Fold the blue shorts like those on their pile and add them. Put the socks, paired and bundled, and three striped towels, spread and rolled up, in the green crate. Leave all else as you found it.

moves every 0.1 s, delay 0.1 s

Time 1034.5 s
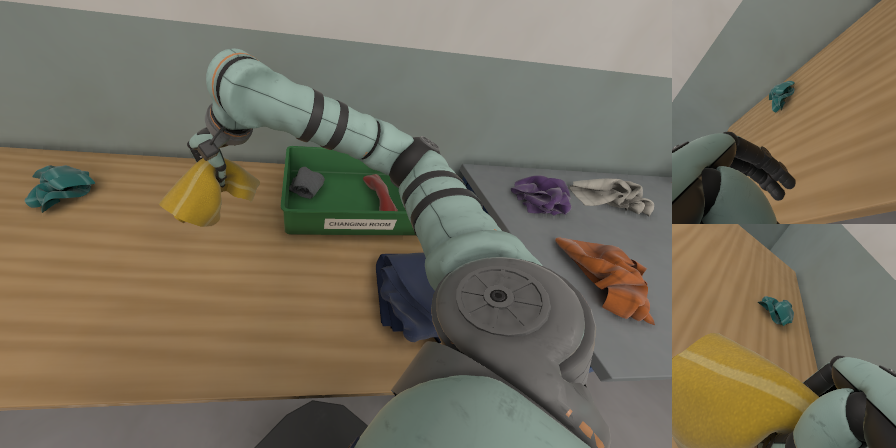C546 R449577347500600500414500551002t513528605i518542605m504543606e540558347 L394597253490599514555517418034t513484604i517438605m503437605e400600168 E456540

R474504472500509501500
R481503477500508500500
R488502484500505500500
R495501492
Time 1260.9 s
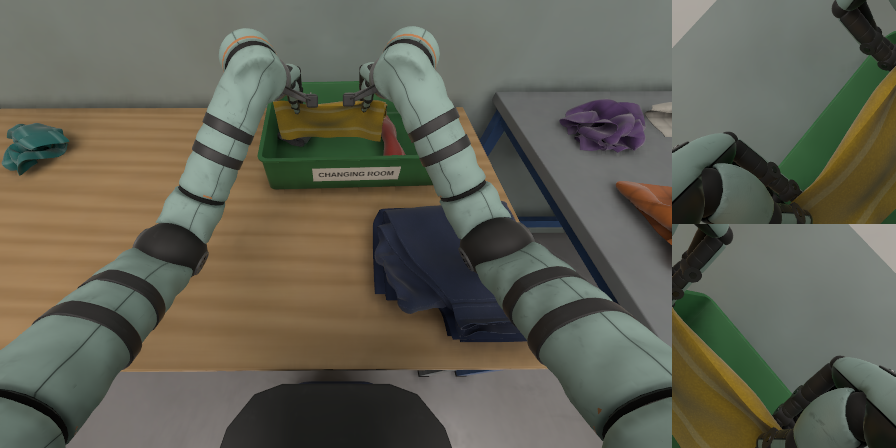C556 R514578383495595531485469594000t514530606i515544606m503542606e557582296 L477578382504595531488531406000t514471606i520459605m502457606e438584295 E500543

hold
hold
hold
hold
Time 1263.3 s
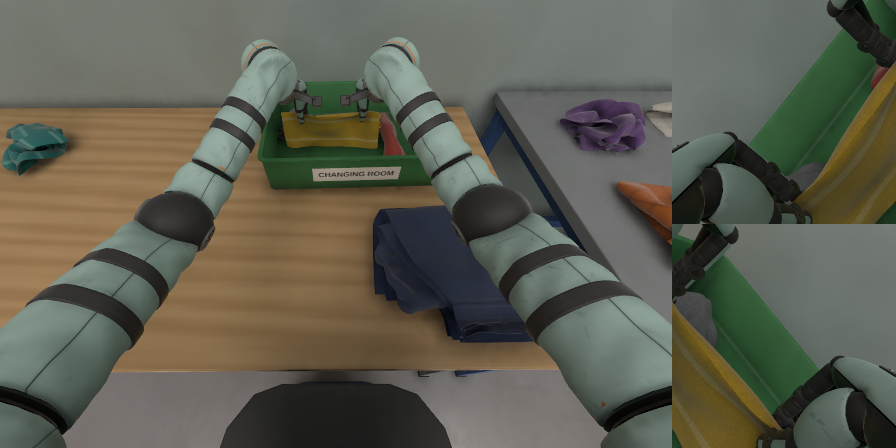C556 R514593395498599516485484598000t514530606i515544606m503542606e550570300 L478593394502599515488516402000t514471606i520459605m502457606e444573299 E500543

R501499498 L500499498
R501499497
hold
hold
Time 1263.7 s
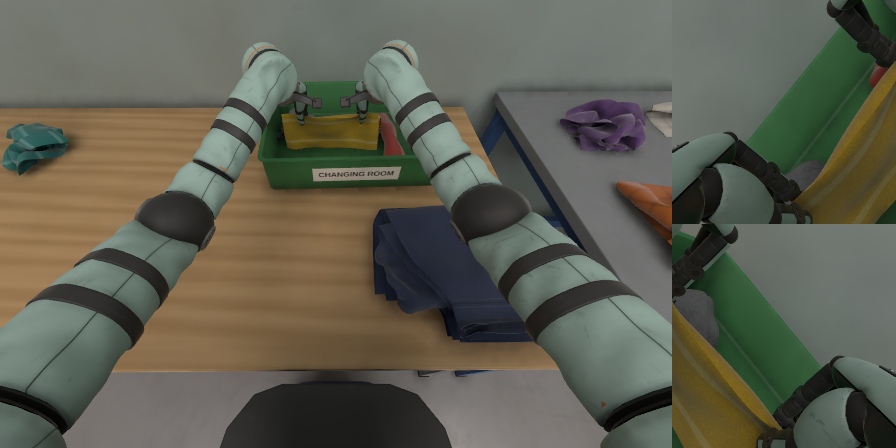C556 R514594395498599515485485598000t514530606i515544606m503542606e550570300 L478594394502599515488515402000t514471606i520459605m502457606e444573299 E500543

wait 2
R500500497499500500500 L499500497499500501500
R500502496 L499502496498500501500
R501503495498500500500 L500503494497500500500
R501504493497500500500 L500504493497500500500
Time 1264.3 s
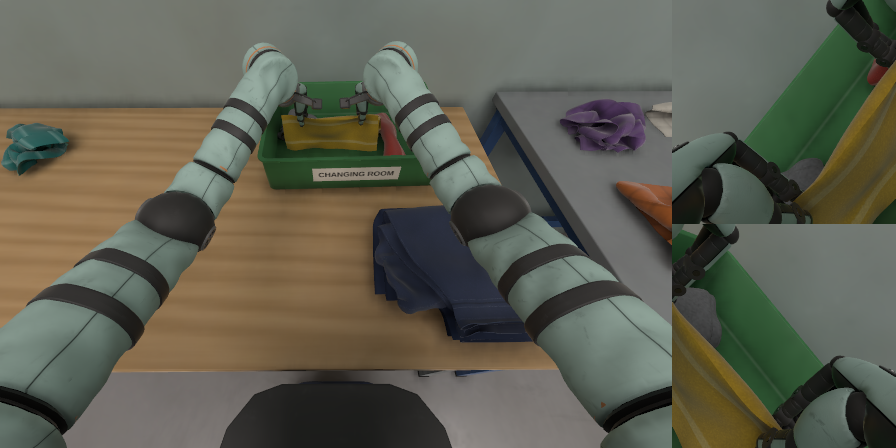C556 R514595394498599514485486598000t514530606i515544606m503542606e550571300 L477595394501599514488514402000t514471606i520459605m502457606e444573299 E500543

R500504492497500500500 L500504492497500501500
R500504491497500500500 L499504491497500501500
R501503491497500499500 L499503491497500500500
R501502490497500499500 L500502490497500500500
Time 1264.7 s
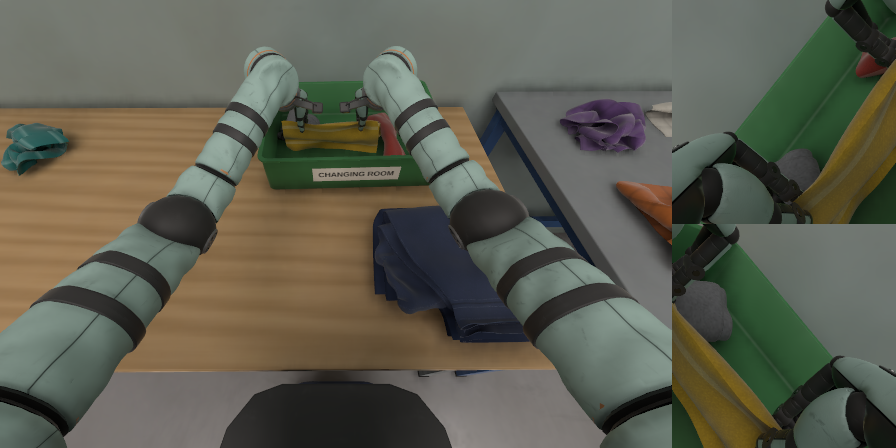C556 R514597392498600510485490598000t514530606i515544606m503542606e550572299 L477597391501600509488509401000t514471606i520459605m502457606e444575298 E500543

R501502490497500500500 L500502490497501501500
R500503491497500500500 L500503491
R500503491497500499500 L500504491498500500500
R501503491 L499503491497500500500
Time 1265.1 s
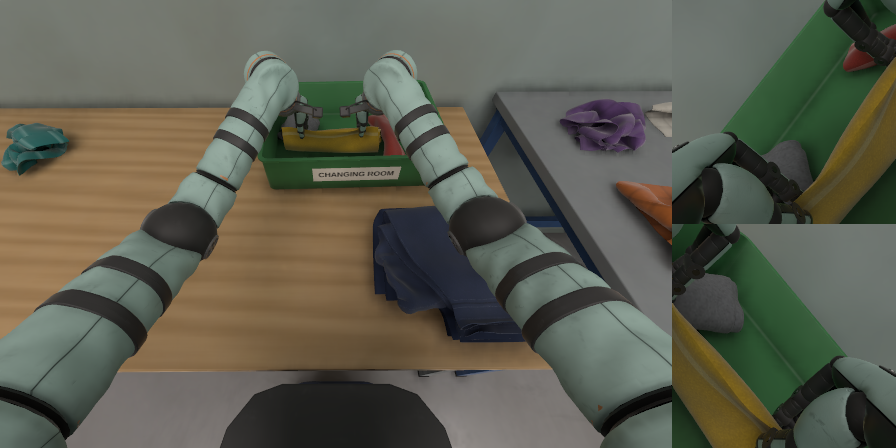C556 R514599388499600505485495599000t514530606i515544606m503542606e551575298 L477599387500600505487505401000t514471606i520459605m502457606e444577297 E500543

R500503491498500500500 L499503491497500501500
R500503491497500500500 L500503492497500501500
R501503493 L500503493
R501502495499500500500 L500502495499500500500
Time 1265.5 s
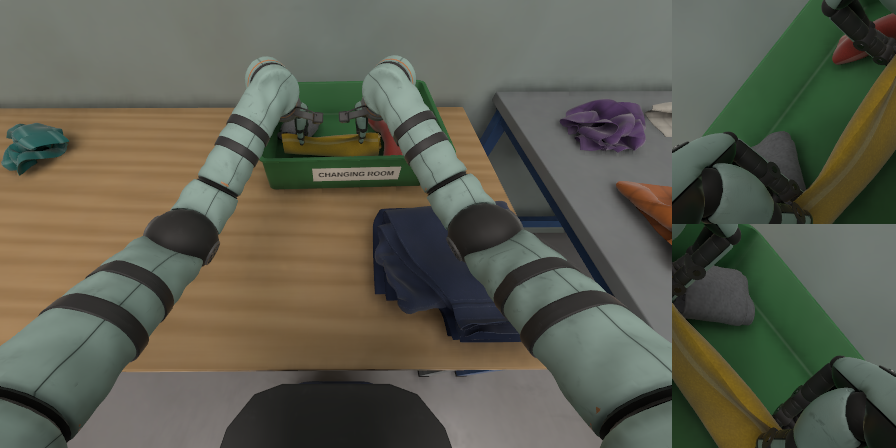C556 R514602385500600501485499599000t514530606i515544606m503542606e551577297 L478602384500600501487501401000t514471606i520459605m502457606e444579297 E500543

hold
L499498498
hold
hold
R501498496 L500498496
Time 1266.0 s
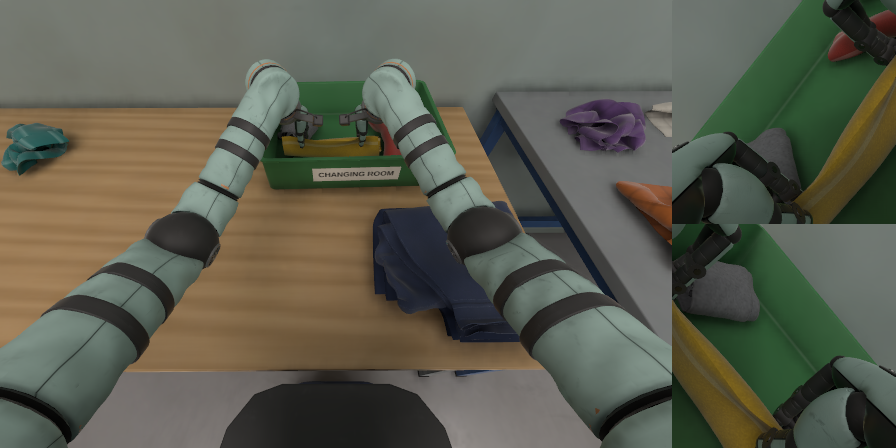C556 R514603384499600500485500599000t514530606i515544606m503542606e551578297 L478603383500600500487500401000t514471606i520459605m502457606e444580296 E500543

R501498494 L500498494
R501498492500500499500 L500499493
R500499491499500499500e505501500 L500500492e494502499
R500501492498500499500e507498501 L500502492499499500500e493500500
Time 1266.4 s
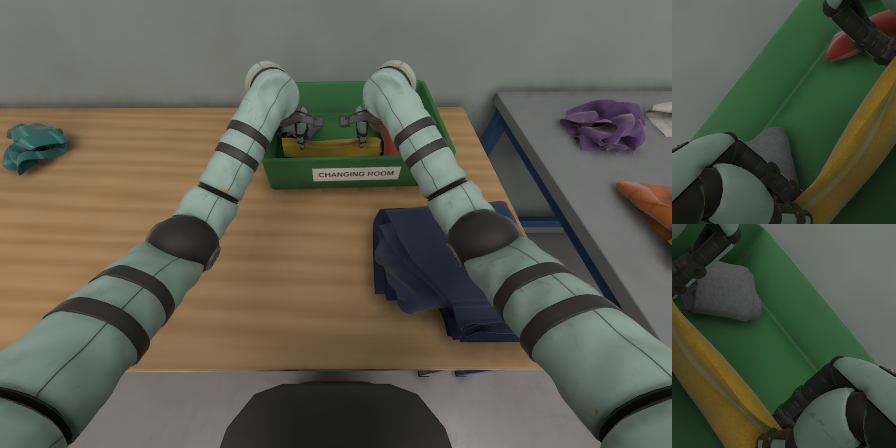C556 R514603382500600500485500599000t514530606i515544606m503542606e551580296 L478603382500600500487500401000t514471606i520459605m502457606e443582295 E500543

R500503494497500500500e504496502 L500503493497499500500e496497502
R501503498495499499500 L500504497495500501500
R501503502493500499500 L500503502493500501500
R500502505494500499500 L499501505494500500500
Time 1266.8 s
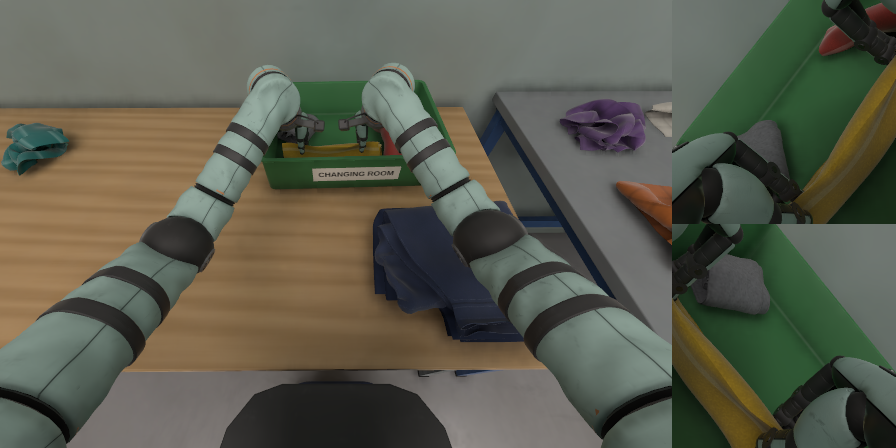C556 R514604380501600496484504599000t514530606i515544606m503542606e553579297 L478605380499600496488496401000t514471606i520459605m502457606e441582296 E500543

R500500506496500499500 L499500506496500500500
R500499506497500500500 L500500507497500501500
R500500506498500500500 L500500506498500501500
R500501506 L499501506499500500500
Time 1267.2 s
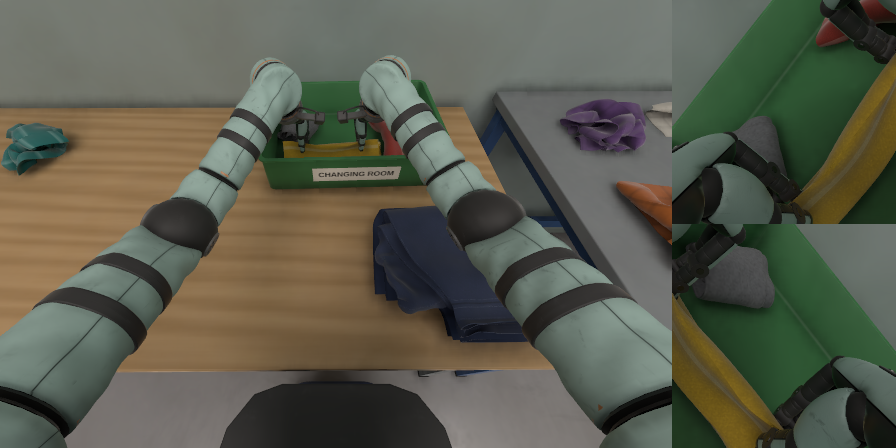C556 R514606383502599488485513598000t514530606i515544606m503542606e549571300 L478606383499599488488488401000t514471606i520459605m502457606e445574299 E500543

R500501505499500500500 L499501506499500500500
R500502504500500500500 L499502504
R501502503 L499502503501500500500
R501502501502500500500 L500502502502500500500
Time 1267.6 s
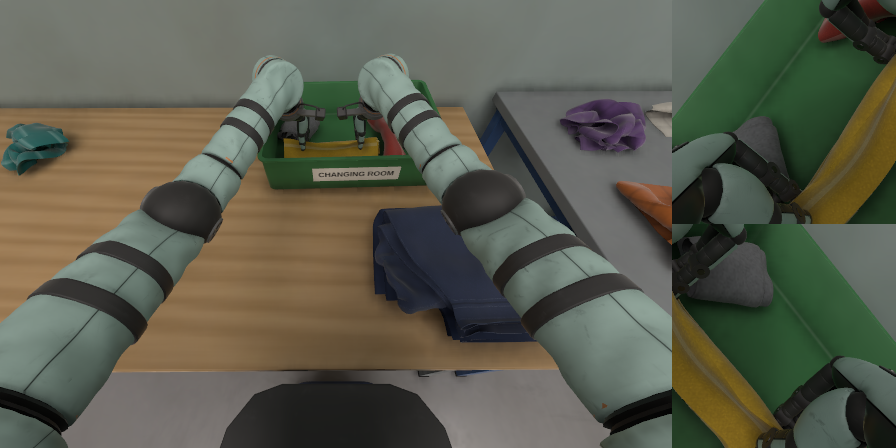C556 R514607387502599486484514598000t514530606i515544606m503542606e545564301 L478607386498599486488486402000t514471606i520459605m502457606e448569300 E500543

R501501500 L500501500
L500500499
hold
hold
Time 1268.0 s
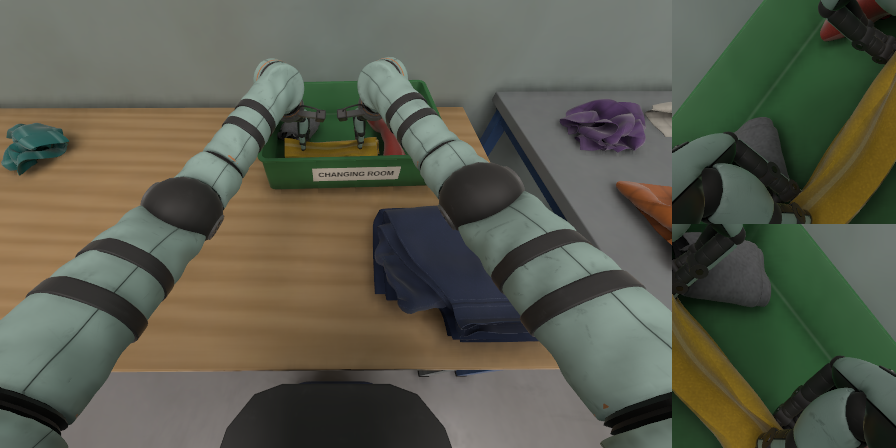C556 R514608388502599488484513598001t514530606i515544606m503542606e543562301 L478608387498599487488487401000t514471606i520459605m502457606e449567301 E500543

L499499497
hold
hold
R501499495501500500500m501493496 L500500496502501500500m502508496
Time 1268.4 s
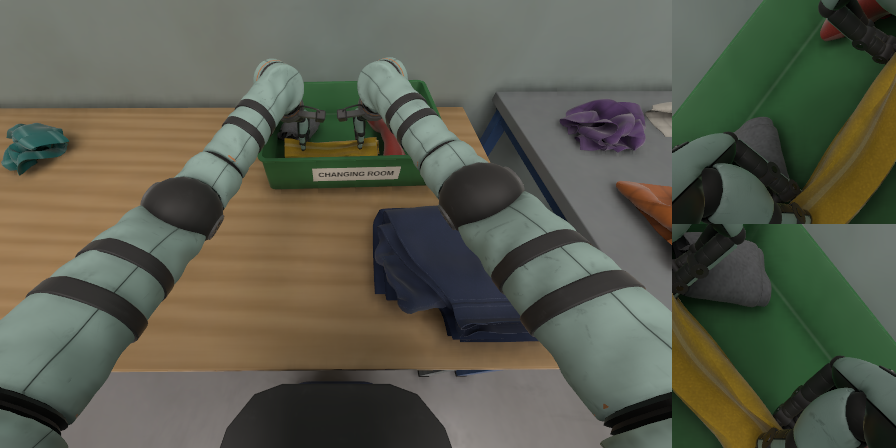C556 R514608388502599488484513598001t514530606i515544606m503542606e543562301 L478609387498599487488487401000t514471606i520459605m502458606e449567301 E500543

R501500493503500500500t500514495i502494497m500498497 L500500495503501499500t500484494i497506497m502503497
R500499495505500501500t499501498i502505500m500508499 L500500496504500499500t499498498i498494500m501493499
R500498498506500501500t499492499i502514501m499514500 L500500498506500499500t499507498i499486500m500487499
R501498499506500501500t498490499i501513499m500514499 L500499499507500499500t499509498i499484499m501485499
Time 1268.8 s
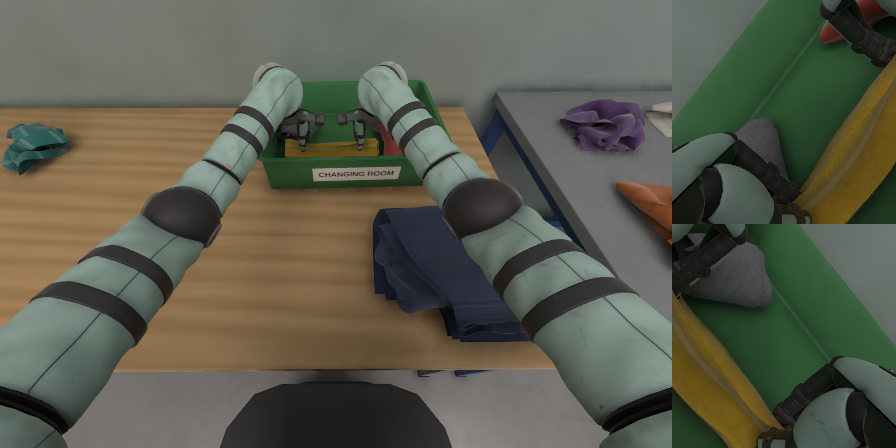C556 R514609387502600492484508598002t514530605i517545606m503545606e547569300 L478609387499600491488491401002t513471606i519457606m503456605e446572300 E500543

R500498499507500502500t499490500i501511499 L500498500507500499500t500511499i499485498m501489500
R500498500507500502500t499495500i501504499m500504499 L500497500507500499500t500506500i499493500m501495500
R500498500507500501500t500499500i500501500m500501500 L501497500507500499500t500502500i500499500
R500498500506500501500 L501498500506500499500t500499500
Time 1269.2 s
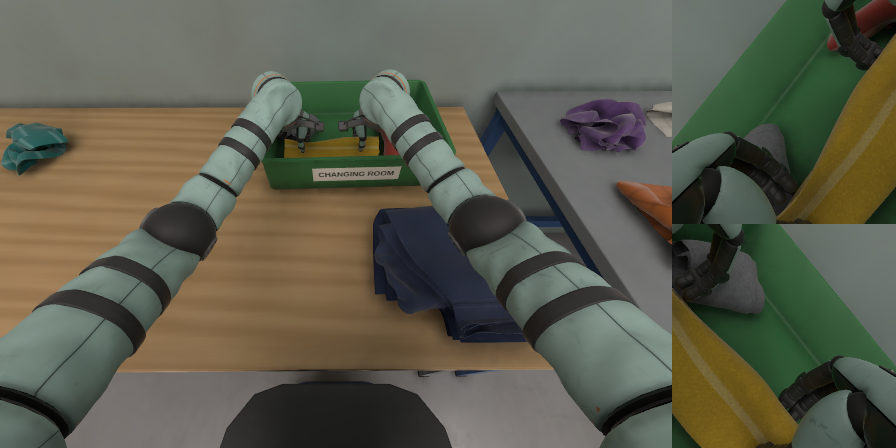C556 R514609388500600502484498599025t513521604i518558605m503558605e551575298 L478609388500600502488502401026t513480604i518441604m503442605e443578297 E500543

R500498499505500501500 L500498500505500499500i500502500
R500498499 L500498500504500500500
R500497499502500500500 L500497499503500500500
R500495499503500500500 L499495498502500500500
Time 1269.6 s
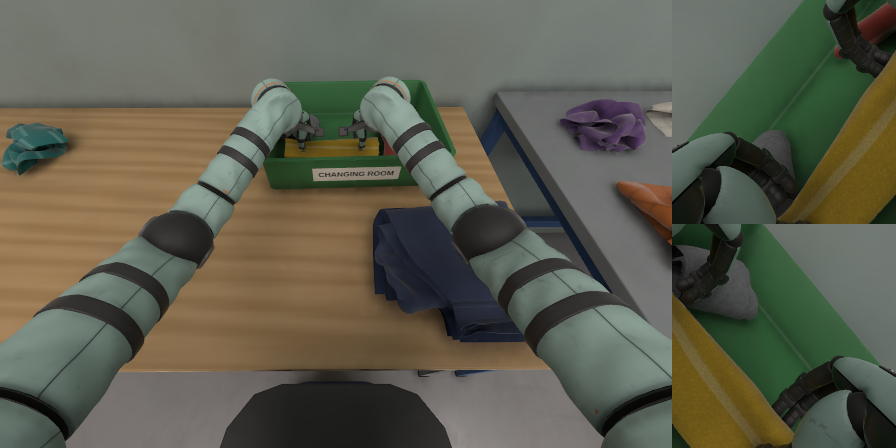C556 R514609389499600509484491598025t513521604i518558605m503558605e553578297 L478609389501600510488510401024t513479604i518442605m503442605e441580296 E500543

R500493498503500501500 L499493498502500499500
R500489498502500501500 L500489498502500499500
R500485498502500500500 L500485498502500500500
R500480498502500500500 L500480498503500500500
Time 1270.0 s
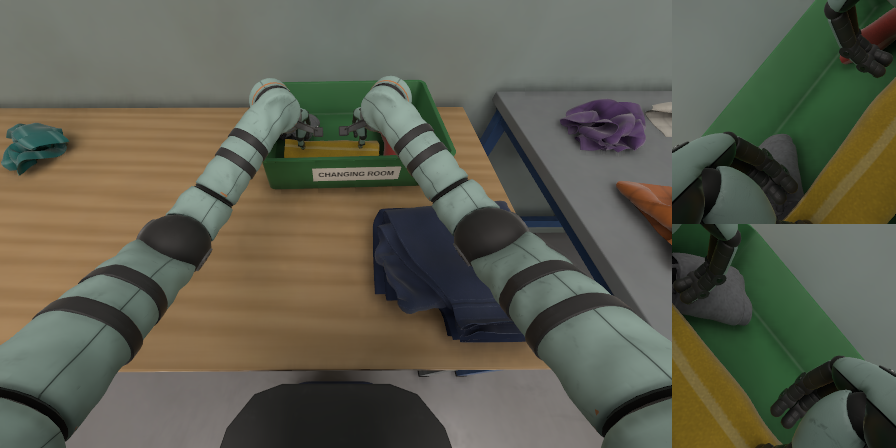C556 R514606389498599512484487598024t513521604i518558605m503558605e554579297 L478606389502599513488513402024t513479604i518443605m503442605e440581296 E500543

R501477498502500501500 L500477498
R501474498503500501500 L500474498502500500500
R500474498 L501474498502500500500
R500483498501500500500 L500483498
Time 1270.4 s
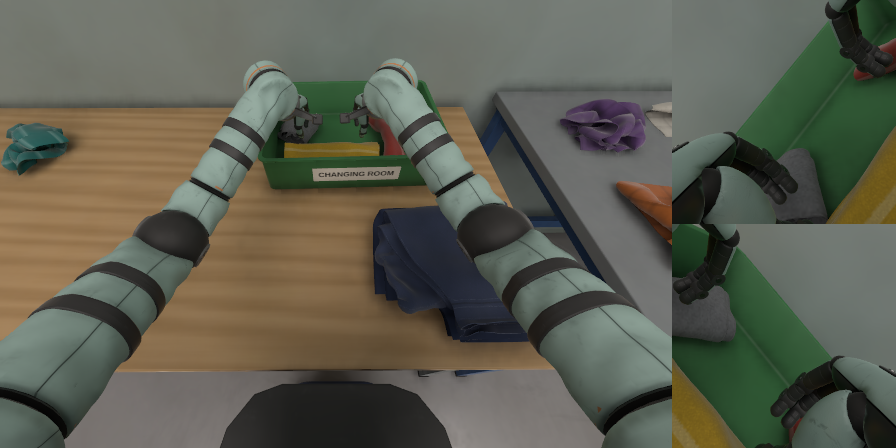C556 R514597389497599516485484597024t513521604i518558605m503558605e555577298 L478597389502599516488516402024t513479604i518443605m503442605e440580296 E500543

R500493498
hold
hold
R500495498 L500494498501500500500
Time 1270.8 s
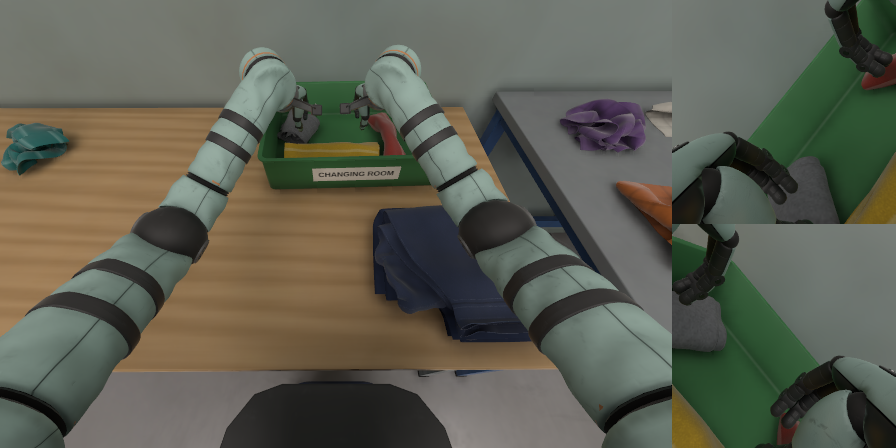C556 R514593389497599517485483597024t513521604i518558605m503558605e555576298 L478593389502599517488517402024t513479604i518443605m503442605e440578297 E500543

R500485497501500500500e493486497 L500485497e506487497
R500476497e488474493 L500476497501500500500e511475493
R500472496e487467492 L501472497e513468492
R500476496e487468493 L500476497e513469494
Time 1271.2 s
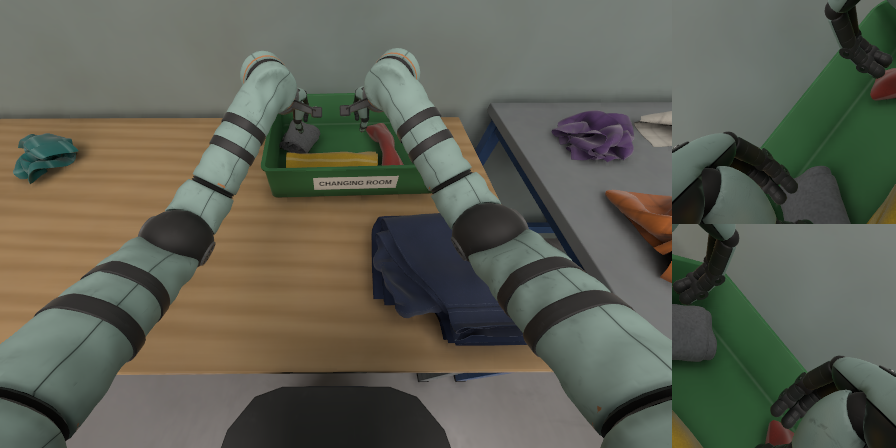C554 R514592392497598518485482597024t513521604i518558605m503558605e552578300 L478592392502598518488519402024t513479604i518443605m503442605e442580299 E500543

R500481499e487468494 L500481499e512470494
R500488501e489469494 L500488500e511471494
R500497500e491482496 L500497500499500500500e509483496
Re494495499 Le505495499
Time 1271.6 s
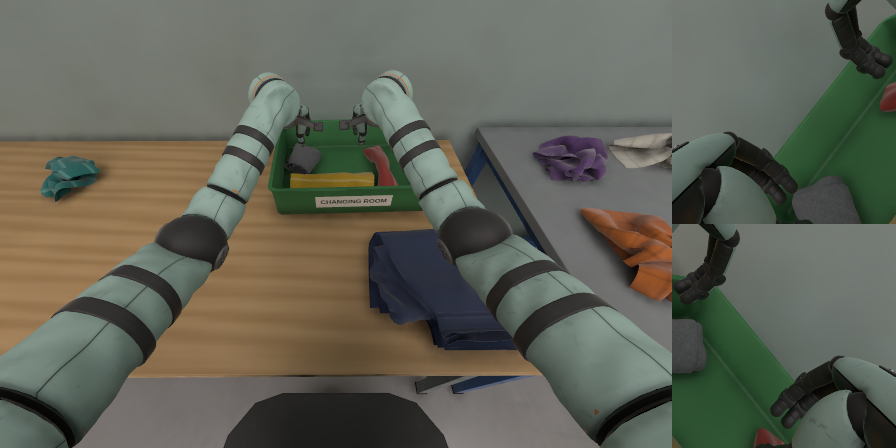C552 R514596399497598518485482597024t513521604i518558605m503558605e548576303 L478596398502598518488518402024t513479604i518443605m503442605e447579302 E500543

L500501499
R501497500500500500500
hold
R501496497 L500496497
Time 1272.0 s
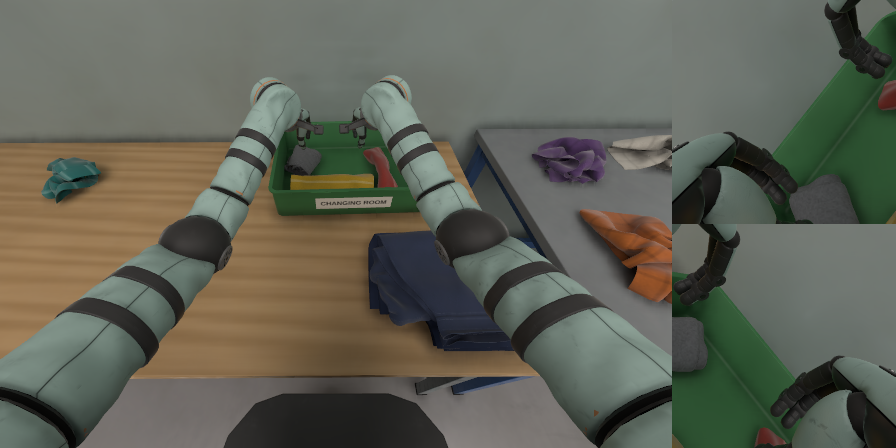C552 R514597399497598517484483597024t513521604i518558605m503558605e547575302 L478597398502598517488517402024t513479604i518443605m503442605e448578301 E500543

R502492493500501500500 L498492493
R504488489 L496488489
R507484485500501500500e509508498 L494483485500499500500e487505499
R508481481e516508499 L493480481e480504500
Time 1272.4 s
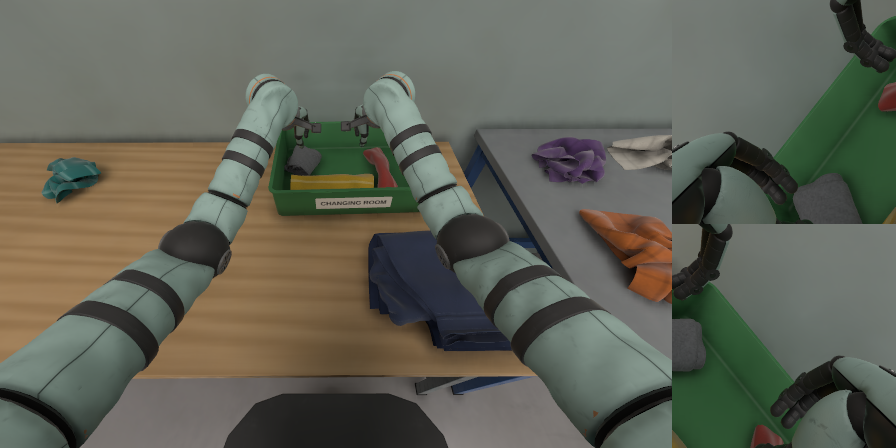C552 R515594396497598517486483597024t513521604i518558605m503558605e547577301 L477594395503598518488518402024t513479604i518443605m503442605e447580300 E500543

R509481478500501500500e520506499 L492481478500499500500e484507498
R510482476e522505499 L491482476500498500500e491509496
R511486475499501500500e517508497 L490485474e492510495
R511489474499502500500e510511495 L490489474499499501500e491511494
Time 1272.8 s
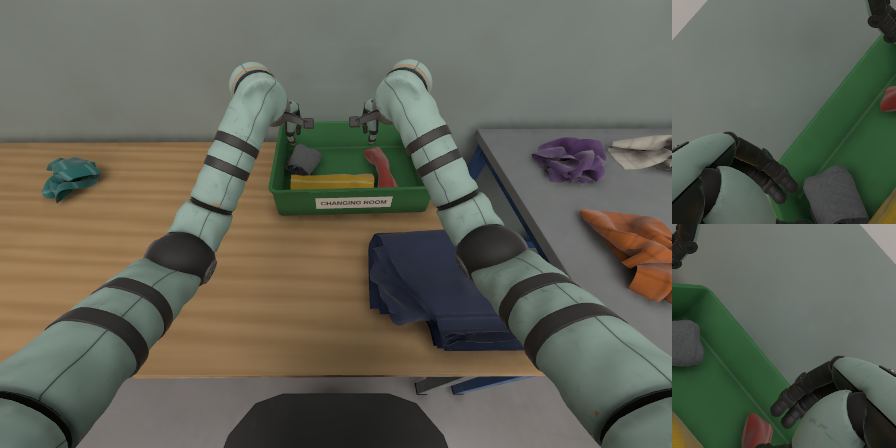C552 R519586387498598518487482597024t513521604i518558605m503558605e556581300 L473587386502598518490519402024t513479604i518443605m503442605e440584299 E500543

R511492473498502500500 L489492473498498501500e491510494
R511494473497502500500 L489494473498498500500e491510494
R511496473 L489495472498498500500e494511493
R511497473498502499500 L489497473497498500500
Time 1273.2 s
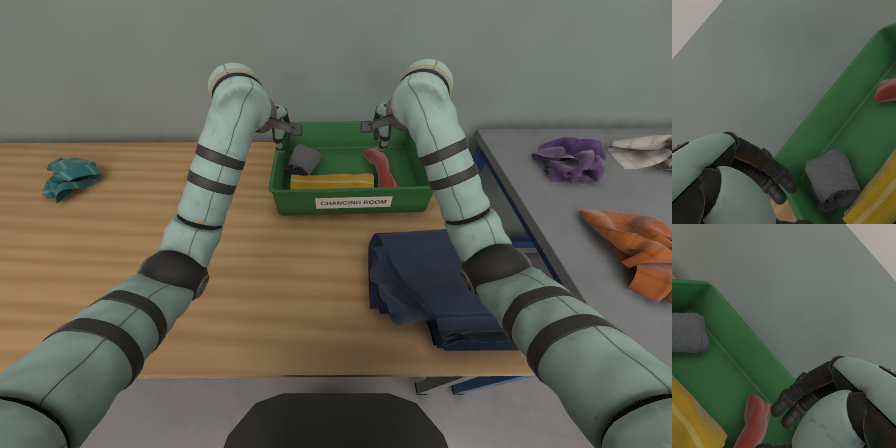C552 R524584376498599516490484598024t513521604i518558605m503558605e560588297 L468584375501599517493517402024t513479604i518443605m503442605e436590295 E500543

R509497478 L492498478
R506498484498501500500 L495498484498499501500
R503499491 L497498491
hold
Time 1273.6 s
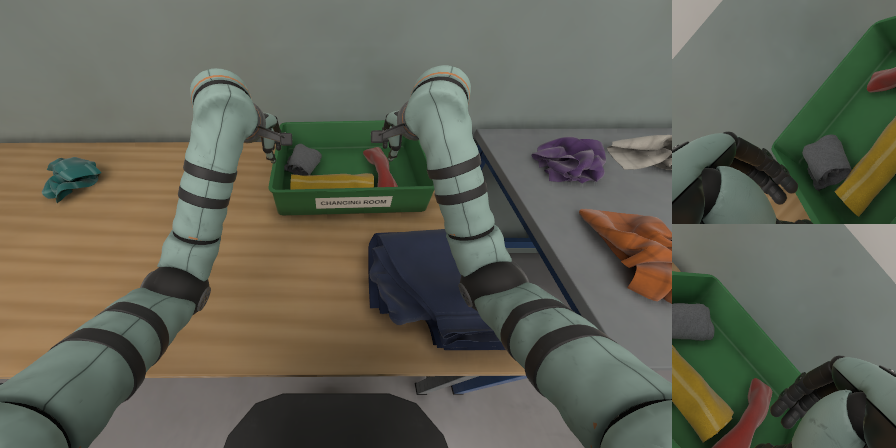C552 R528583368498599514492485599024t513521604i518558605m503558605e560593293 L465584366501599515494515401024t513479604i518443605m503442605e436595292 E500543

hold
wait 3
R500498498
L501498499
R500498498
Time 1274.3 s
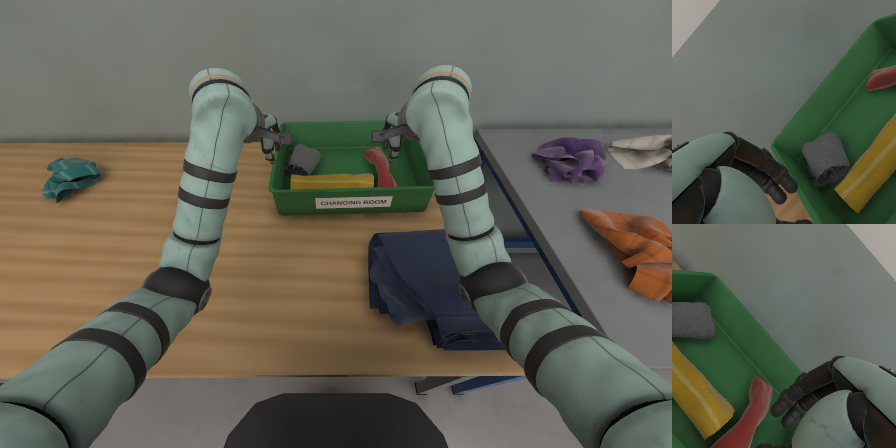C552 R528583367499599514492486599024t513521604i518558605m503558605e560594293 L465584366500599514494514401024t513479604i518443605m503442605e436595292 E500543

hold
L500498498
hold
B500501500
B500505500
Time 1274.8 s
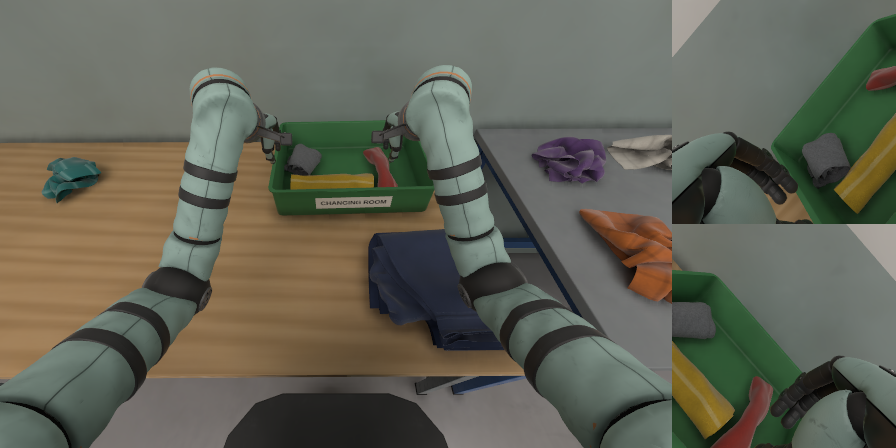C552 R528583367499599514492486599024t513521604i518558605m503558605e560594293 L465583366500599514494514401024t513479604i518443605m503442605e436595292 E500543

R499498499 B500510500
L498498499500500499500 B500516500
R496498499500500499500 B499522501
B499527501
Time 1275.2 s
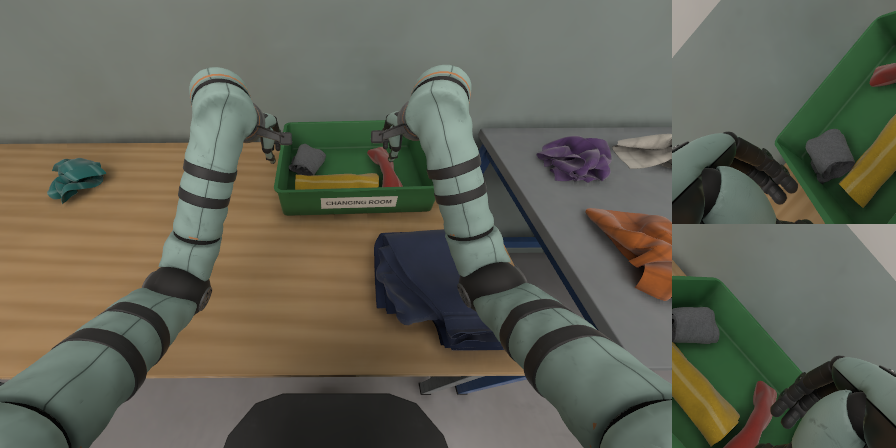C552 R527583367498599514492486599024t513521604i518558605m503558605e560594293 L465583366500599514495514401024t513479604i518443605m503442605e437595292 E500543

B499532501
B499538501
B499543501
B499547501
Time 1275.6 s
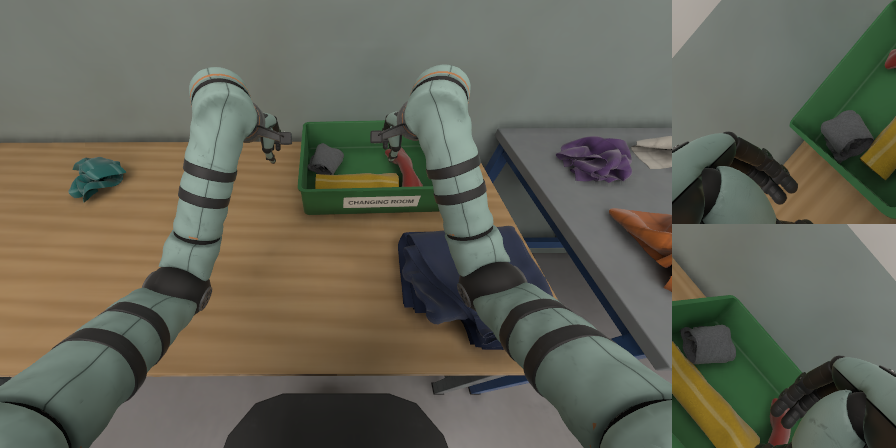C552 R527583367499599514492486599024t513521604i518558605m503558605e561593293 L465583366501599514495514401024t513479604i518443605m503442605e438595292 E500543

B499552501
B499556501
B499559501
R499498498 B499562501
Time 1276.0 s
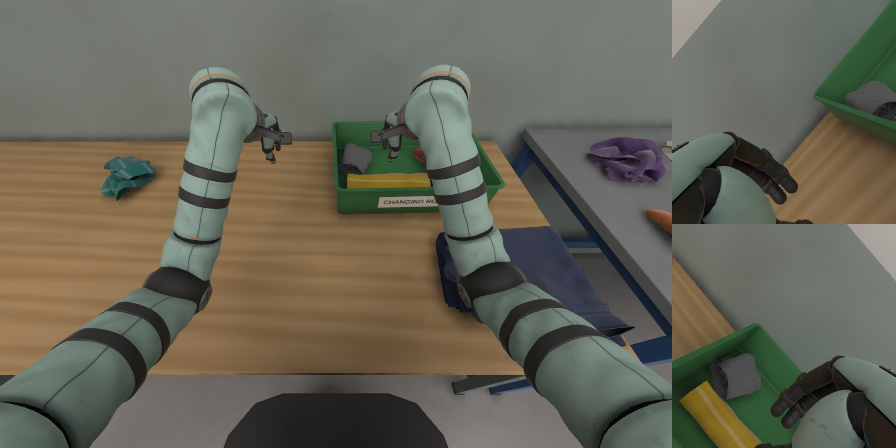C552 R527583367499599514492486599024t513521604i518558605m503558605e562593293 L465583366501599514495514401024t513479604i518443605m503442605e439595292 E500543

B498565502
B498567502
B498569501
B498571501
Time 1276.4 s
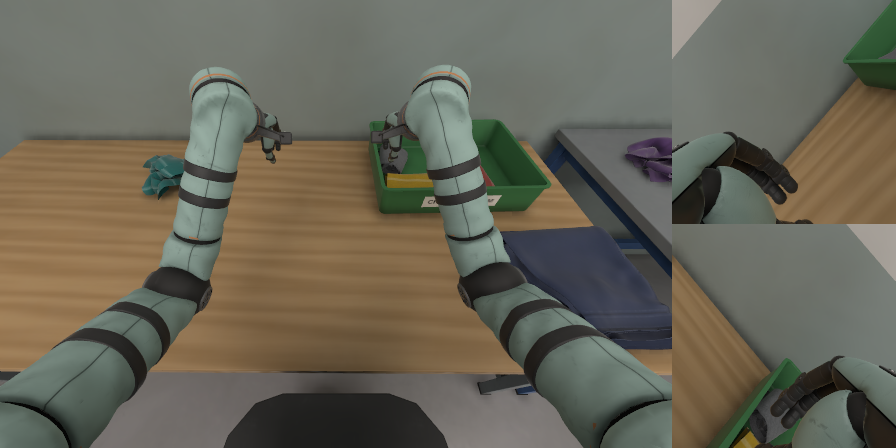C552 R528583367499599514492486599024t513521604i518558605m503558605e563594293 L465583366501599514495514401024t513479604i518443605m503442605e440595292 E500543

B498572502
R499498499 B499572502
B499573502
B498573502
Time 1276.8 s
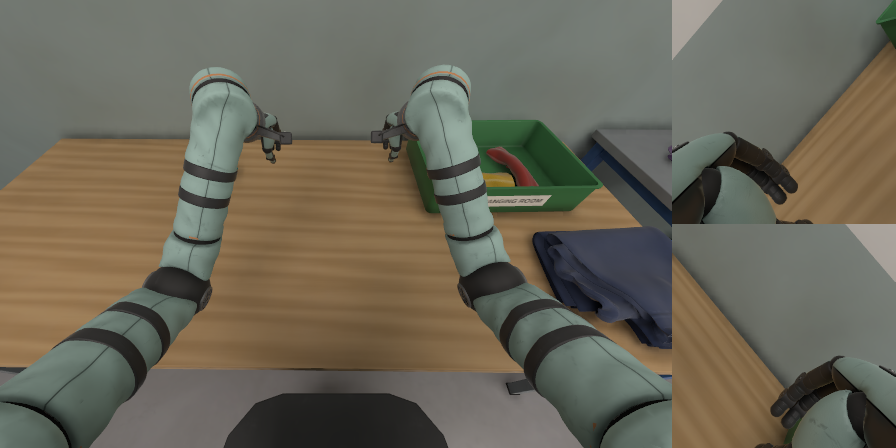C552 R528583367499599514492486599024t513521604i518558605m503558605e564594293 L465583366501599514495514401024t513479604i518443605m503442605e441595292 E500543

B498571501
B498570501
B498568502
B499566502
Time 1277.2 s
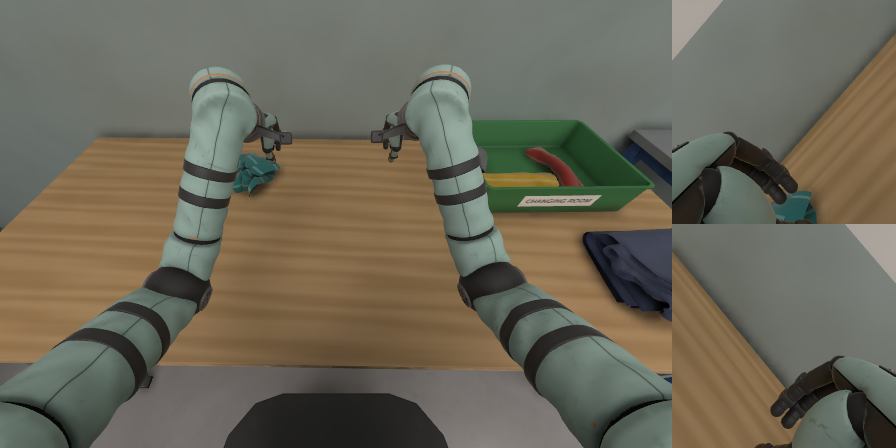C552 R528583367499599514492486599024t513521604i518558605m503558605e564593293 L465583366501599514495514401024t513479604i518443605m503442605e441595292 E500543

B499564501
B499561501
B499557501
B498553501
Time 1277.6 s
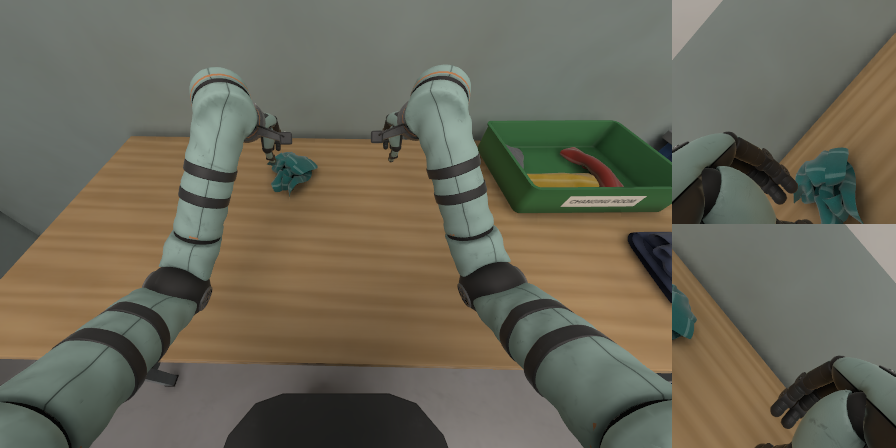C552 R528583367499599514492486599024t513521604i518558605m503558605e563593293 L465583366501599514495514401024t513479604i518443605m503442605e440595292 E500543

B498549501
B499545501
B499540501
B499535501
